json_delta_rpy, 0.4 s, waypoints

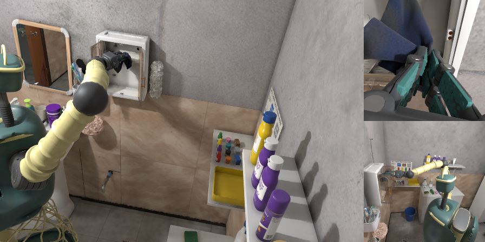R 657 144 1499, 83 55 -7, 21 -19 96, 5. Base. Camera 14 -1268 2110, 52 65 -55, 82 -57 11

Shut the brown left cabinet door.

{"arm": {"position": {"x": -15.3, "y": -9.6, "z": 1.8}, "rotation": {"roll": 12.7, "pitch": 12.6, "yaw": 3.2}, "grip": 0.04}}
